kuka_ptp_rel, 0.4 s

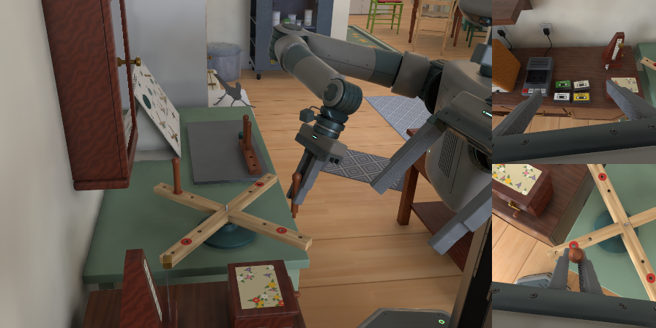R joints 101 15 -94 131 -108 81 90, 469 53 156, 36 20 -91, 49 -87 0, 17. L joints 62 111 -14 139 100 -88 -124, 360 499 408, 65 20 -73, 31 -95 2, 128. Torso joints 580. Base. Camera 555 1034 743, 3 -89 -46, -100 -4 1

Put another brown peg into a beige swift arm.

R: PTP_REL {A1 -1.55, A2 -1.01, A3 -2.20, A4 -3.82, A5 -2.46, A6 -2.02, A7 -2.08}
R: GRIP(0.3)
L: PTP_REL {A1 -0.09, A2 0.03, A3 0.24, A4 -0.01, A5 0.12, A6 -0.07, A7 0.02}
